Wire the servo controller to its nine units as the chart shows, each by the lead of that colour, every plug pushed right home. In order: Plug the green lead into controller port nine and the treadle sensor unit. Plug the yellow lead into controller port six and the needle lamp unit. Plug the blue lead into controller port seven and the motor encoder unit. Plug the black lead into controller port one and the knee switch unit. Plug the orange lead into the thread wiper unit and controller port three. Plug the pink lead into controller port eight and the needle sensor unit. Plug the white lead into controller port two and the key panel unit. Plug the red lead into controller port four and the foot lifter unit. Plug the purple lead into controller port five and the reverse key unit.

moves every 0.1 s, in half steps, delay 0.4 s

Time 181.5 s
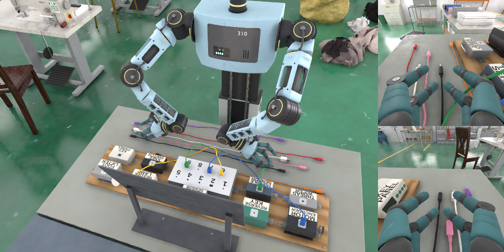C544 R423757506413542524527500596043t518471630i519530631m481512631r481488631e427672505 L567757453583542464461500408044t519530631i519470631m481488631r481513631e569680448

R484526506 L520526494
R496518504 L508520500
R500510502
L502506502
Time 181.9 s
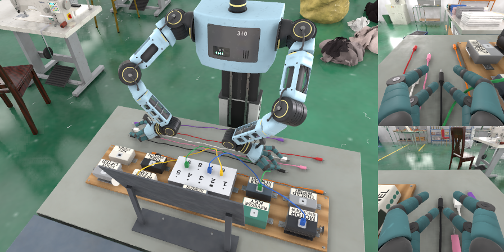C544 R413761507415542531534500594043t518471630i519530631m481512631r481488631e425672508 L575760450586542470467500406044t519530631i519470631m481488631r481513631e575680446

L502502500500500500500
hold
Rm500501499r500499501 Lm500500501r500499500
Lm500510497r500492498
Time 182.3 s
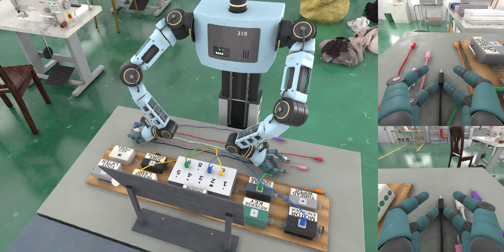C544 R412764508415542531535500594043t518471630i519530631m481512631r481488631e426674508 L576764449586542471467500405044t519530631i519470631m481488631r481513631e575682447

Lm500516493r500484493
hold
Rr500498501 Lm499511494r499488494
Rr500497501 Lr499488494
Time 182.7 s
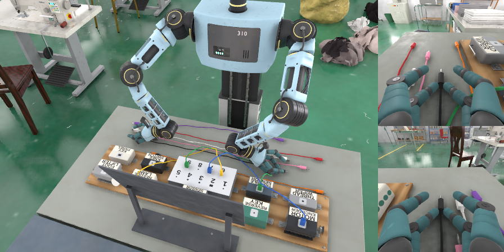C544 R412764508415542531534500594043t518471630i519530631m481513631r481488631e426674508 L576764449586542471468500405044t519530631i519470631m481488631r481512631e575682447

Rm500500501 Lr499488495
Rr500496501 Lr498489495
Lr498489495
Rm500499500r500496501 Lr498489495
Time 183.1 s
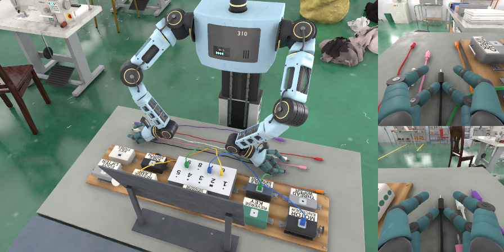C544 R412764508415542531534500594043t518471630i519530631m481513630r481488631e426674508 L577764449586542471467500405044t519530631i519470631m481491630r481509630e575682447

Rr500496501 Lr498489495
R502500500
hold
hold
Rm500485493r500498500
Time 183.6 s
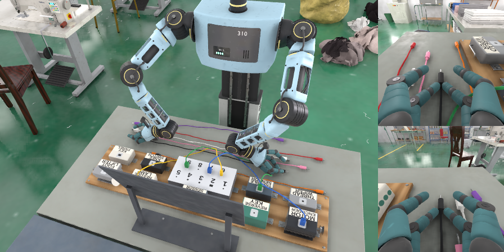C544 R412764508415542531534500594043t518471630i519530631m481513631r481487631e426673508 L577764449586542471467500405044t519530631i519470631m481491629r481510630e575682447

Rm500484493r500514494
Rm500486493r500515493
Rm500485491
hold
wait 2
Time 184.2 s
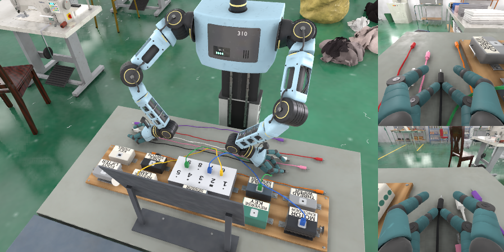C544 R412764507415542531534500594043t518471630i519530631m481506628r481488631e426674508 L577764449586542471467500405044t519530631i519470631m481491629r481509630e575682447

Rm500486492r500515494
hold
hold
R516482496498500496500 L486482506500500504500
